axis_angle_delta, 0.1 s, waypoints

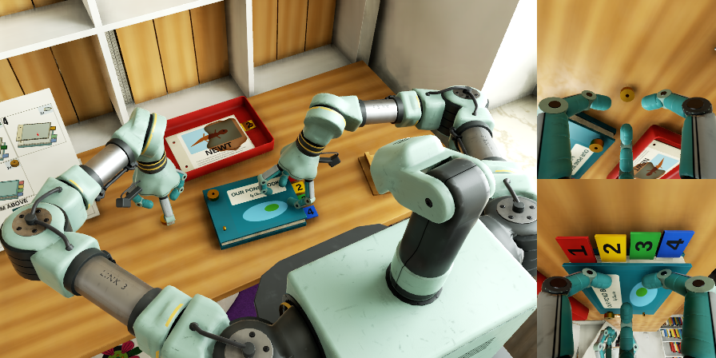R 461 -46 40, 6 40 -91, -80 56 19, 45, tips 0 -31 133, 27 15 133, -26 15 133. L 531 203 54, 0 0 -100, 54 84 0, 45, tips 0 31 133, 27 -16 133, -26 -15 132. Base. Camera -170 299 977, 56 -28 -78, -45 -89 0

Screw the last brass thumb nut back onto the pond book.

right position: -0.2 0.0 -0.4; rotation: 0.51 0.85 -0.09 0.3; gripper: 4.9; thumb: 0.0 -0.1 0.1; index: 0.5 0.0 0.2; middle: 0.0 0.0 0.0
left position: 0.0 0.3 -1.4; rotation: 0.00 0.00 1.00 41.3; thumb: 0.0 -0.1 -0.1; index: 0.0 0.0 0.0; middle: 0.0 0.0 0.0
base: 0.0 0.0 0.0
